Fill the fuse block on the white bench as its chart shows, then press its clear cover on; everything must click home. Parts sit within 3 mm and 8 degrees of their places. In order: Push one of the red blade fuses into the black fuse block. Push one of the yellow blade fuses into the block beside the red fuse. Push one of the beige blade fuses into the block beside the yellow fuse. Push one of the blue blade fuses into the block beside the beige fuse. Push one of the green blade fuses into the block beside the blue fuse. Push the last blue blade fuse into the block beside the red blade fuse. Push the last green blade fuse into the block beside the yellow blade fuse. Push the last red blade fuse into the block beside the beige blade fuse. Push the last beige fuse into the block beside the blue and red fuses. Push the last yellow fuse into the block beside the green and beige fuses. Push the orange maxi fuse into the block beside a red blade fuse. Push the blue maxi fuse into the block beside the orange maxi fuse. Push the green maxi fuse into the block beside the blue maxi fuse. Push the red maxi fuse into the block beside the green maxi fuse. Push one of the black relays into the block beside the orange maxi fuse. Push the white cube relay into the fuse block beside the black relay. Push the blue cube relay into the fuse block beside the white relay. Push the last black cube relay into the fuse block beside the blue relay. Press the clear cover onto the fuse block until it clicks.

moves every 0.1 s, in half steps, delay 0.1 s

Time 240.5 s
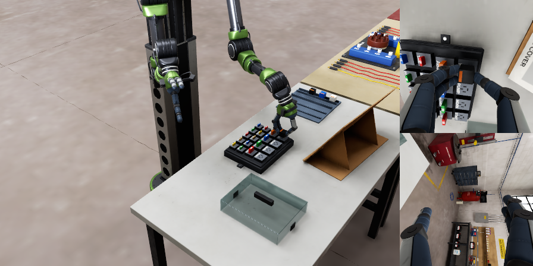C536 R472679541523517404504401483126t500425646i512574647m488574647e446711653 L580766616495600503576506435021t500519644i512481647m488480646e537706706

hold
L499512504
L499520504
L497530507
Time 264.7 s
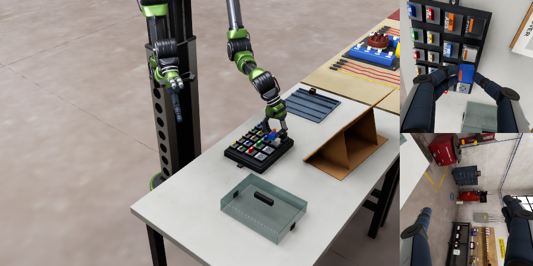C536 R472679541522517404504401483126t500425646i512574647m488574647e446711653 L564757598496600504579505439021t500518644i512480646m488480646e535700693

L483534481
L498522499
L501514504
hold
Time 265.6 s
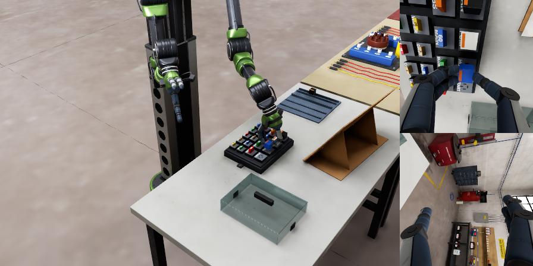C536 R472679541523517404504401483126t500425646i512574647m488574647e446711653 L561763593496600503575505434021t500518644i512480646m488480646e534698688

L503498505
hold
hold
Lt500480492i500521491m500522491
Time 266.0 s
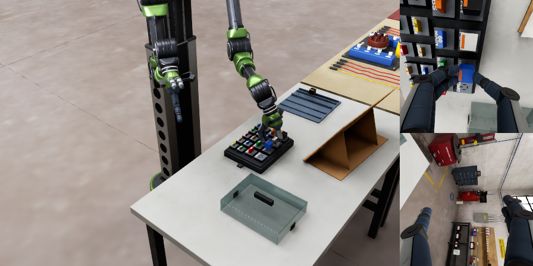C536 R472679541523517404504401483126t500425646i512574647m488574647e446711653 L561763594496600503575505434021t500518644i512480646m488480646e534698688

hold
hold
L499498502500500502500
L499500502503500503500
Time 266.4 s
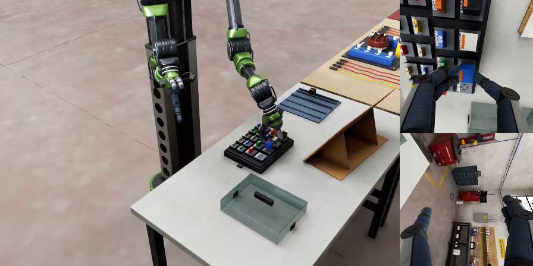C536 R472679541523517404504401483126t500425646i512574647m488574647e446711653 L561763594496600503575505434021t500519644i512480646m488480646e534698688

L499502502
L500506502
L500508502
L500510502
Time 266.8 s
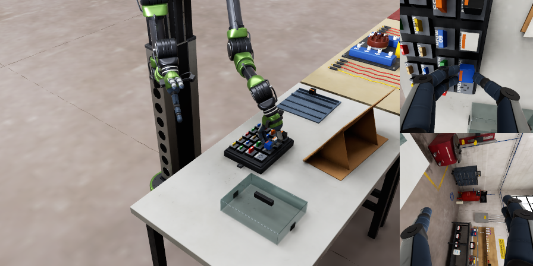C536 R472679541523517404504401483126t500425646i512574647m488574647e446711653 L561765594495600505575507434021t500519644i512480645m488480646e534697687

hold
L499504504
hold
hold
L499510504
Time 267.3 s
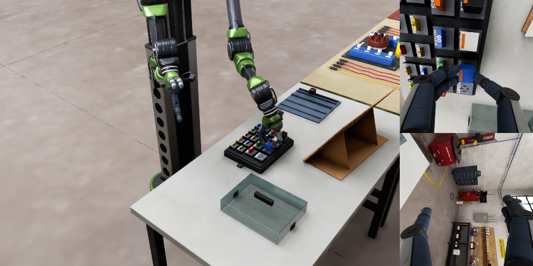C536 R472679541523517404504401483126t500425646i512574647m488574647e446711653 L561765594495600504575507434021t500519644i512480645m488480646e534697687

L499520504
L497530507
L498534509
L498532511
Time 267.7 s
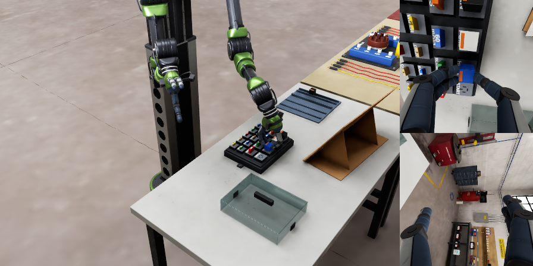C536 R472679541523517404504401483126t500425646i512574647m488574647e446711653 L561767593495600504575506434021t500520644i512481645m488481645e534697687

Lt500476489i500518495m500518494
hold
L498522509
hold
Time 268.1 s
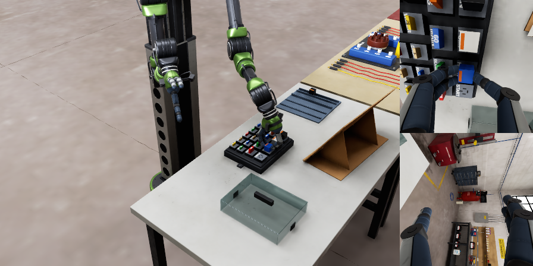C536 R472679541523517404504401483126t500425646i512574647m488574647e446711653 L561768594495600503575506434021t500518643i512479646m488480646e534697687

Lt500483493i500515495m500515495
L497514507t500494498i500505499m500505499
L499506506500500500500t500501500i500499500m500499500
L499502504t500502500i500498500m500498500
L499498504t500503500i500497500m500497500
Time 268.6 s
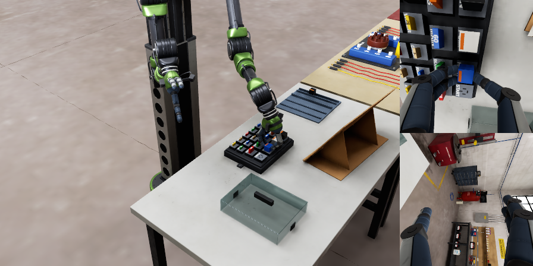C536 R472679541523517404504401483126t500425646i512574647m488574647e446711653 L561768594495600504575506434024t500520643i512478646m488478646e534697687

L499490502t500504500i500496500m500496500
L501484506t500507501i500495500m500495500
L508464517500496500500t500507502i500496501
L518448535500488500500m500497501
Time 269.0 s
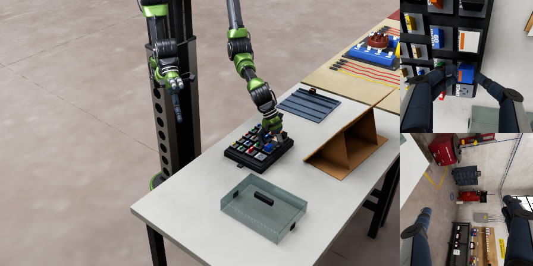C536 R472679541523517404504401483126t500425646i512574647m488574647e446711653 L561767594495600504575506434035t500525644i512473646m488473646e534698688

L538450565500478500500t500503501
L555468594500468500500i500499500
L565486614500462500500
L569494622500460500500
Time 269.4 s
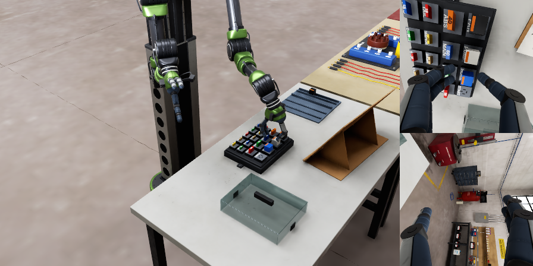C536 R472679541523517404504401483126t500425646i512574647m488574647e446711653 L568759605495600503583506445041t500529645i512471647m488471647e535703699

L570498624502460500500
L570498624501460498500
L569500622502460500500
L569500620502460500500
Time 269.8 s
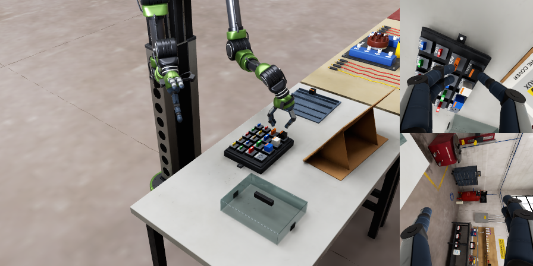C536 R472679541523517404504401483126t500425646i512574647m488574647e446711653 L580759626494600501594506466041t500529645i512471647m488471647e534708713

L569500620502460500500t500501500
L569500622501460498500
L569500622501460498500
L569500622502460500500
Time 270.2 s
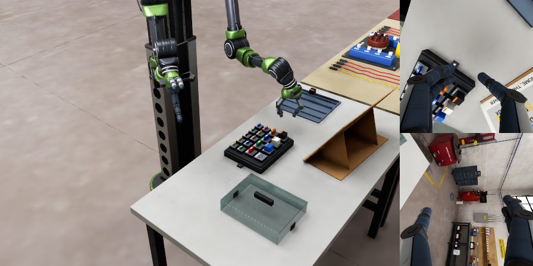C536 R472679541523517404504401483126t500425646i512574647m488574647e446711653 L591759646494600500599506489042t500530645i512471647m488471647e533710724

L569498620502460500500
L569498620502460500500
L567500620501460498500
L569500620501460498500
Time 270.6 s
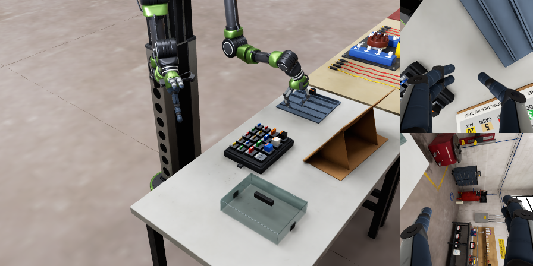C536 R472679541523517404504401483126t500425646i512574647m488574647e446711653 L603759667494600499599506514042t500530645i512471647m488471647e531711730

L567500622501460498500
L569498620502460500500
L569498620502460500500
L569500620502460500500
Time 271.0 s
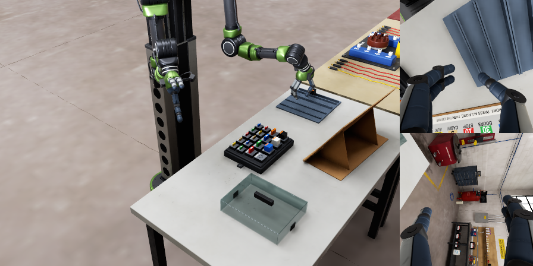C536 R472679541523517404504401483126t500425646i512574647m488574647e446711653 L615759688495600498593506537042t500530645i512471647m488471647e532711732

L569500620501460498500
L569500620501460498500
L569504620501460498500
L568510616502460500500
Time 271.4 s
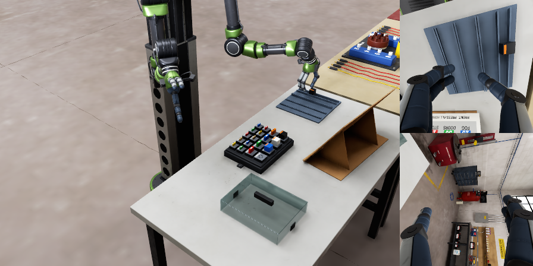C536 R472679541523517404504401483126t500425646i512574647m488574647e446711653 L627759708496600497581505558042t500530645i512471647m488471647e536711732

L559528603502464500500
L548542583502468500500
L529546553
L514536525501490498500
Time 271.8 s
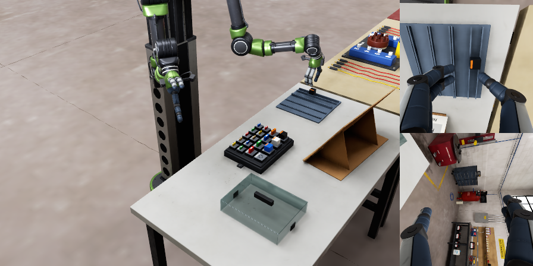C536 R472679541523517404504401483126t500425646i512574647m488574647e446711653 L636763724496600496569506573042t500530645i512471647m488471647e542710732

L501524506
L498512500
hold
hold
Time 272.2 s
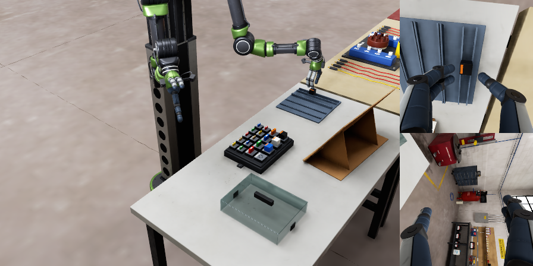C536 R472679541523517404504401483126t500425646i512574647m488574647e446711653 L638769727497600497565505576042t500530645i512471647m488471647e543710733

L498500500
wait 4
L496498501
L496498499
hold
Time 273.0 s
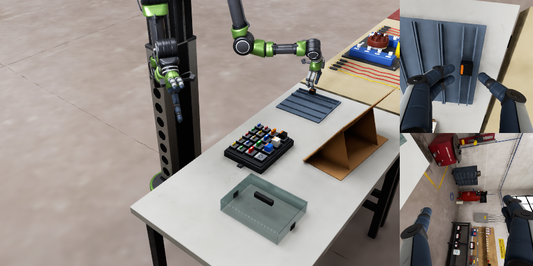C536 R472679541523517404504401483126t500425646i512574647m488574647e446711653 L638769727497600497565504575042t500530645i512471647m488471647e543710733

hold
hold
L500516502
L502534501
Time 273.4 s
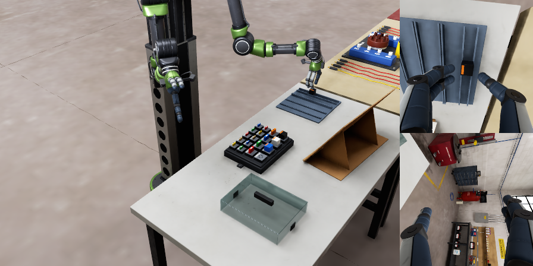C536 R472679541523517404504401483126t500425646i512574647m488574647e446711653 L638769726497600497565504575042t500530645i512471647m488471647e543710733

L502542501
L500536500
L498524500
L498512500
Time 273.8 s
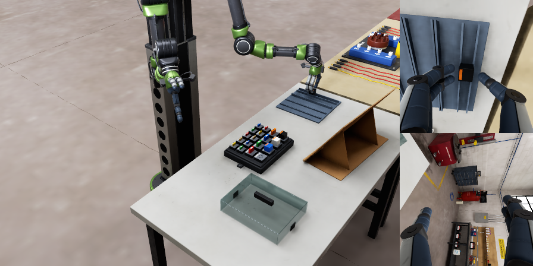C536 R472679541523517404504401483126t500425646i512574647m488574647e446711653 L638776726497600497565504575042t500530645i512471647m488471647e544709732

hold
L500500500
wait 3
Lt500497500i500504500m500505500
Lt500496500i500505500
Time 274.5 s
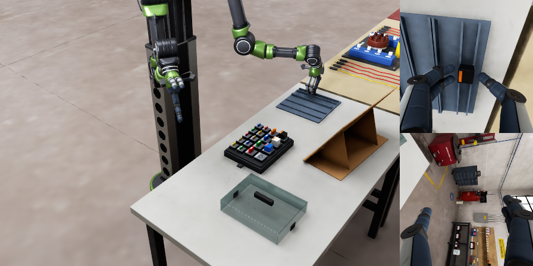C536 R472679541523517404504401483126t500425646i512574647m488574647e446711653 L638777726497600497565504575042t500530645i512471647m488471647e544709732

Lt500496500i500505500m500506500
Lt500496500i500505500m500506500
Lt500496500i500505500m500506500
Lt500496500i500505500m500506500
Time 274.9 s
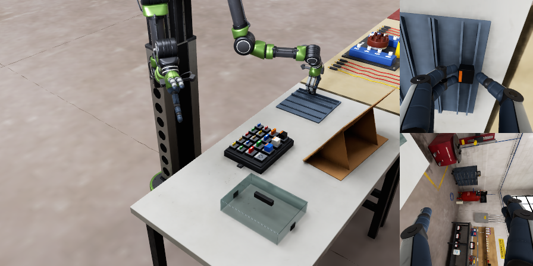C536 R472679541523517404504401483126t500425646i512574647m488574647e446711653 L638777726497600497565504575030t500525645i512477647m488478647e544709732

Lt500496501i500505500m500506500
Lt500501500i500505500m500501499
Lt500495498i500504498m500505498
Lt500485494i500510496m500512495
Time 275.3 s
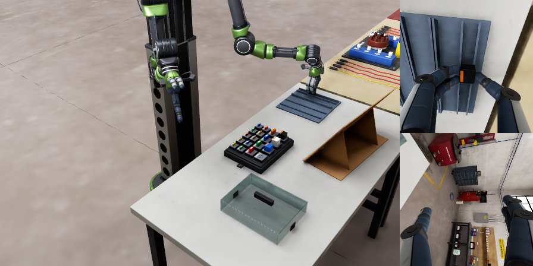C536 R472679541523517404504401483126t500425646i512574647m488574647e446711653 L638777726497600497565504575025t500524646i512481647m488481647e544709732

Lt500475489i500516493m500518493
Lt500474489i500519493m500520492
L498492500
L498462500500504500500t500477490m500521492
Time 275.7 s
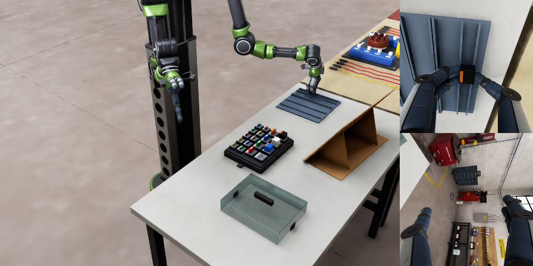C536 R472679541523517404504401483126t500425646i512574647m488574647e446711653 L638777726497600497565504575022t500521644i512481646m488482646e544709732

L496426499500510500500i500519492
L486398483500518500500
L473394461500526500500
L455414430500532500500
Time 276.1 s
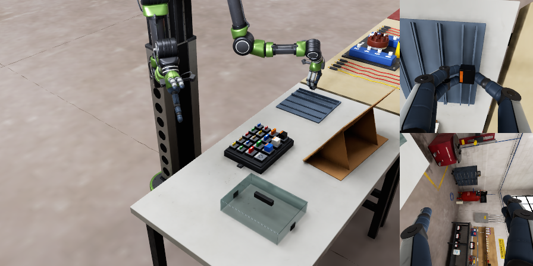C536 R472679541522517404504401483126t500425646i512574647m488574647e446711653 L638767726497600497569504572021t500521644i512481646m488482646e542710733

L442440407500534500500
L432470393500536502500
L428486385499536502500
L426496384499536502500
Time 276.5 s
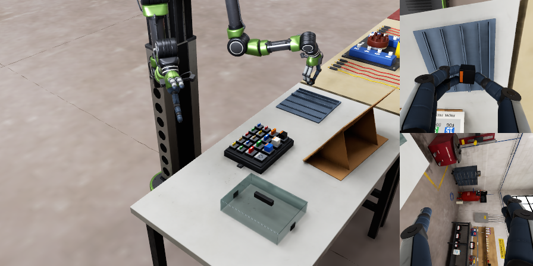C536 R472679541522517404504401483126t500425646i512574647m488574647e446711653 L628755709497600498583504555021t500521644i512482646m488482646e535711732

L426498384498534500500
L426500384498534500500
L426500384498534500500
L428500383498534500500
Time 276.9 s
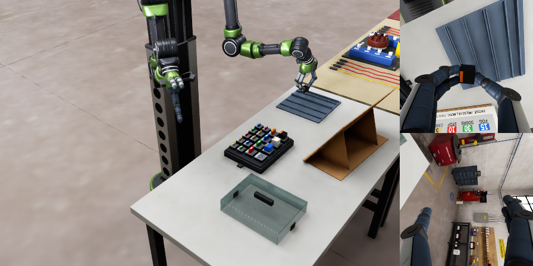C536 R472679541522517404504401483126t500425646i512574647m488574647e446711653 L615754688496600499593504537021t500521644i512482646m488482646e531711732

L428500383498536500500
L428500383499536502500
L428500383499536502500
L426500384499534502500
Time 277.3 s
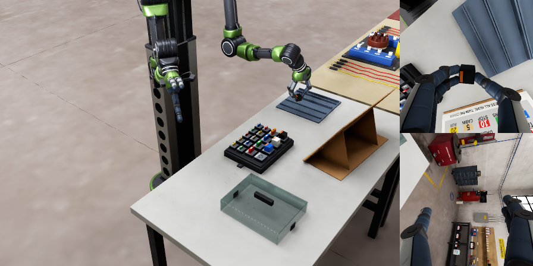C536 R472679541522517404504401483126t500425646i512574647m488574647e446711653 L603754668496600500599504516021t500521644i512482646m488482646e531711729

L426500384498534500500
L428500383498534500500
L428498383498534500500
L428498383498534500500
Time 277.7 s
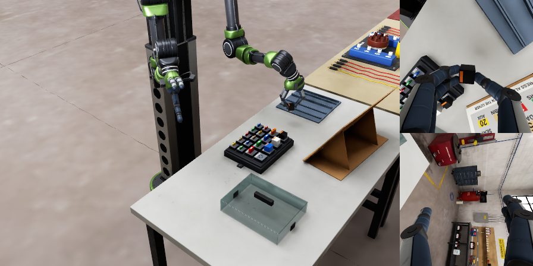C536 R472679541522517404504401483126t500425646i512574647m488574647e446711653 L591755648496600501600504496021t500521644i512482646m488482646e533710721

L426498384498534500500
L426500384498536500500
L426498384499536502500
L428498385499536502500
